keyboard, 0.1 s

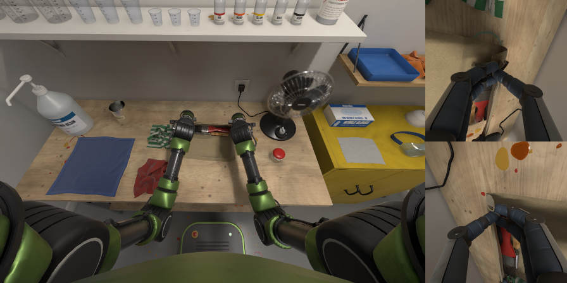R 121 710 540, 0 88 47, -6 47 -88, 0, tips 0 -5 144, 12 6 145, -12 4 146. L -119 702 549, 0 88 47, -4 -47 88, 0, tips 0 4 145, 12 -5 147, -12 -4 147. Base. Head 0 58. Camera 1677, 0 85 53, 100 0 0

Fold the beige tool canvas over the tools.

R> f2 s1 L> f1 s1
